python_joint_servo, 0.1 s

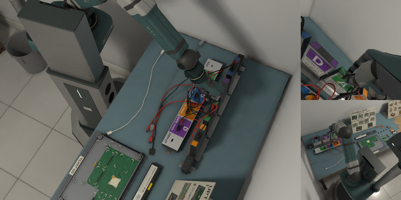R joints 104 39 95 9 -8, -89 -621 184, -9 1 -100, -14 -99 0, 0, tips 10 37 125, 17 53 126, 7 45 63. Torso joints 686. Base. Camera -722 -698 1431, 39 22 -89, 35 -93 -7
arm.servo_j([1.822, 0.680, 1.649, 0.161, -0.143])
arm.gripper.move(0.000)
arm.move_thumb(0.010, 0.037, 0.125)
arm.move_index(0.017, 0.053, 0.126)
arm.move_middle(0.007, 0.045, 0.063)
torso.move(0.686)
base.move(0.000, 0.000, 0.000)

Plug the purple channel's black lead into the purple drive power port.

arm.servo_j([1.821, 0.687, 1.632, 0.169, -0.143])
arm.move_thumb(0.016, 0.056, 0.118)
arm.move_index(0.020, 0.036, 0.119)
